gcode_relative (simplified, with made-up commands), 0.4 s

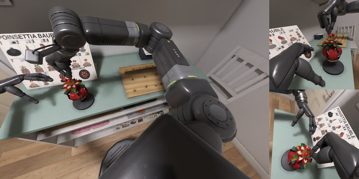R 492 -43 1005, 1 1 -100, 87 50 1, 0, tips 12 43 123, 17 49 125, 7 45 64, -10 43 56, -22 42 52. L 561 83 930, -39 -54 -74, -32 84 -44, 96, tips 15 12 123, 21 -106 124, 4 -106 125, -13 -107 122, -28 -104 102. Base. Head -43 49. Camera 100 -52 1305, 40 -44 -80, -67 -74 7

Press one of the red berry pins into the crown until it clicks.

T1 G91 G1 X1.0 Y12.2 Z15.1
T1 M100 (thumb) -1.6 -11.1 8.5
T1 M100 (index) -2.6 9.2 9.0
T1 M100 (middle) 0.0 0.5 -1.2
T2 G91 G1 X0.9 Y-0.2 Z-0.6
